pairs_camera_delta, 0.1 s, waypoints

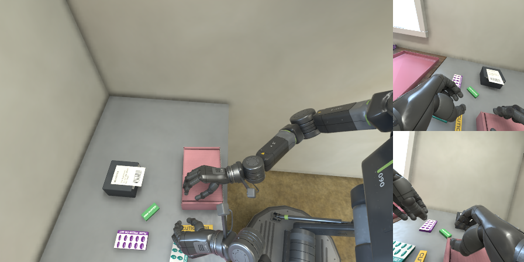R -13 214 773, -62 70 35, -78 -54 -31, 30, tips 15 24 124, 21 69 125, 4 69 125, -13 70 121, -27 72 109. L -35 282 693, -28 -7 96, 91 -34 24, 15, tips 15 -32 124, 21 -61 125, 4 -61 125, -13 -62 122, -27 -64 109. Base. Camera 880, 0 -57 -82

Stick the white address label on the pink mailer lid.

R: position x=-79 y=-29 z=+18 rotation rx=+13.0 ry=+0.4 rz=+2.0 grip=-1 thumb thumb_x=+0 thumb_y=+0 thumb_z=+0 middle middle_x=+0 middle_y=+1 middle_z=+0 ring ring_x=+0 ring_y=+1 ring_z=+0 little little_x=-1 little_y=+0 little_z=+0 | L: position x=+0 y=+0 z=+0 rotation rx=+0.0 ry=+0.2 rz=+0.3 grip=-1 thumb thumb_x=+0 thumb_y=-1 thumb_z=+0 index index_x=+0 index_y=+0 index_z=+0 ring ring_x=+0 ring_y=+0 ring_z=+0 little little_x=+0 little_y=+0 little_z=+0 | base forward=+0 left=+0 turn_left=+0.0
